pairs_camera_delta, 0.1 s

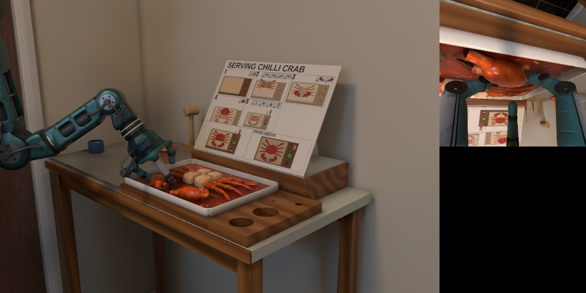R -150 68 1253, 35 62 70, -53 -49 69, 65, tips 0 -42 152, 35 20 152, -34 20 152. Base. Camera 434, -2 -97 -25

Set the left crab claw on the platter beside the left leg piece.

position x=+0 y=-11 z=-3 rotation rx=+0.1 ry=+0.0 rz=+0.2 grip=+2 thumb thumb_x=+0 thumb_y=-3 thumb_z=+0 index index_x=+0 index_y=+0 index_z=+0 middle middle_x=-1 middle_y=+0 middle_z=+0 | base forward=+0 left=+0 turn_left=+0.0
